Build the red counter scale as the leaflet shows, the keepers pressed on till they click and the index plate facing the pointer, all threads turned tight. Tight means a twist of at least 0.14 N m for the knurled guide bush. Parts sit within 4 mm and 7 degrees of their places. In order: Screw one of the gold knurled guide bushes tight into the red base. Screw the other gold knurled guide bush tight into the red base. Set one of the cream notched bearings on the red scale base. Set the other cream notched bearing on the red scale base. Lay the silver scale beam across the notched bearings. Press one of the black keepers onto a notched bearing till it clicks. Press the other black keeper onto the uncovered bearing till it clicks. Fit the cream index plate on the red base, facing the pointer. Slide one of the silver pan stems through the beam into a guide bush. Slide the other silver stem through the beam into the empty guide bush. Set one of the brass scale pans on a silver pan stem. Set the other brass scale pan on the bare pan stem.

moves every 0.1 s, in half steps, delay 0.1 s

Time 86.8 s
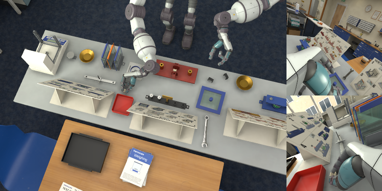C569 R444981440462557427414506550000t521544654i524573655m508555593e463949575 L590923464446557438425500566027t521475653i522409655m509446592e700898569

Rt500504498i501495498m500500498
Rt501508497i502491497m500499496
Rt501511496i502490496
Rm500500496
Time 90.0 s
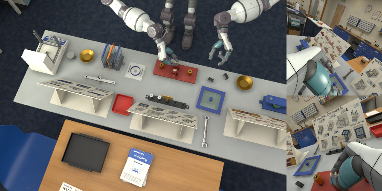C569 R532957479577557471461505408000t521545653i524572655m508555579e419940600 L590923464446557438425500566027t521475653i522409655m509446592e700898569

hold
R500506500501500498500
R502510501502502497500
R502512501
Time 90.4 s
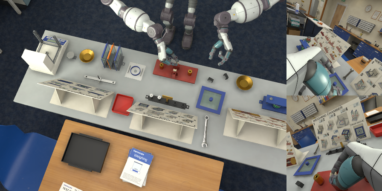C569 R532958479577557471461506408000t521545653i524572655m508555579e419940600 L590923464446557438425500566027t521475653i522409655m509446592e700898569

R502512501501502498500
R500512500503502500500
R500510500
R500506500
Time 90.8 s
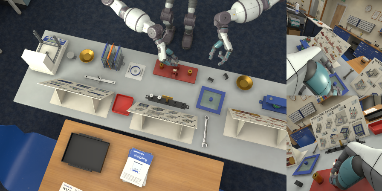C569 R532960479577556471460508409000t521545653i524572655m508555579e421942601 L590923464446557438425500566027t521475653i522409655m509446592e700898569

R502508501
R500508500
R500510500
hold
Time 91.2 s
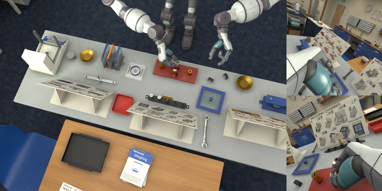C569 R532962480577556471460508409000t521545653i524572655m508555579e421942601 L590923464446557438425500566027t521475653i522409655m509446592e700898569

hold
hold
hold
hold
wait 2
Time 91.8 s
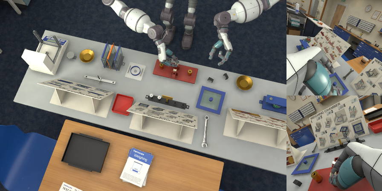C569 R532962480577556471460508409000t522545653i524572655m508555579e421943602 L590923464446557438425500566027t521475653i522409655m509446592e700898569

hold
Rt501506498i501494498
Rt500501500i500499500
Rt500499500i500501500
hold
R500500500t500499500i500501500
R501496498t500499500
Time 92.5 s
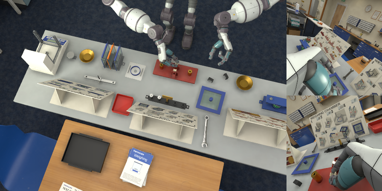C569 R532962480577556471460508409000t521543654i524573655m508555579e421943602 L590923464446557438425500566027t521475653i522409655m509446592e700898569

R501484498t500496500i499504500
R500470500t500491499i498509499m500498504
R500462500t500490500i498511500m500499509
R500466500i499507500m500499509
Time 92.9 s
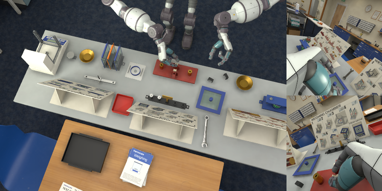C569 R532958479577556471459508409008t521538653i523579655m509554581e421942601 L590923464446557438425500566027t521475653i522409655m509446592e700898569

R500480500m500500504
Rm500500503
Rm500500503
Rm500501504
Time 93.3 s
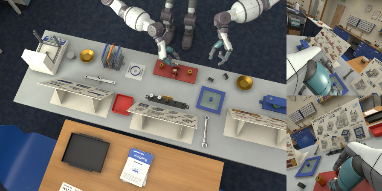C569 R532954480577556471460508409016t521532654i523584655m509553588e420940600 L590923464446557438425500566027t521475653i522409655m509446592e700898569

R497500498t500504500i500498500m500501504
R483496490t500502500i500499500
R463490479t501508498i501492498m500501500e480474498
R440482464501500498500t500502500i500498500m500500501e468458497
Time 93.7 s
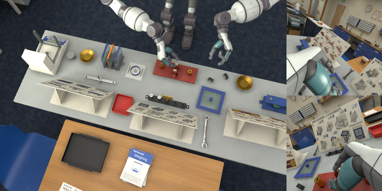C569 R530954478577556471460508409013t521535654i523583655m509554593e420939600 L590923464446557438425500566027t521475653i522409655m509446592e700898569

R419478452t500503500i500498500m500500501e462448495
R403474443t501508498i501493498m500500498e459440495
R395472440t500499500i500499500m499500500e462438495
R390474444m500500501e464438499
